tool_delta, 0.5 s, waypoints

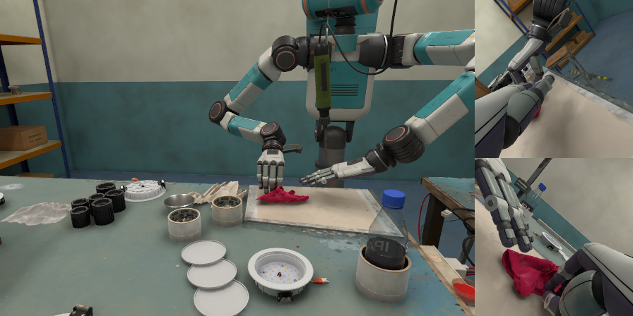R 107 346 789, -6 88 -47, -12 -47 -87, 0, tips 17 46 119, 21 59 122, 4 49 122, -13 51 119, -28 54 107. L 272 355 765, -19 98 7, 92 20 -33, 26, tips 56 -104 74, 26 -140 93, 4 -151 96, -18 -142 92, -40 -120 81. Camera 1148, 0 30 96, 100 1 0

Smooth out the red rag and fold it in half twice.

R500504495500499502500t501515492i499492498m500496498l500500500 L468493508503506524499t500500499i500500500m500500500r500500500l500500500
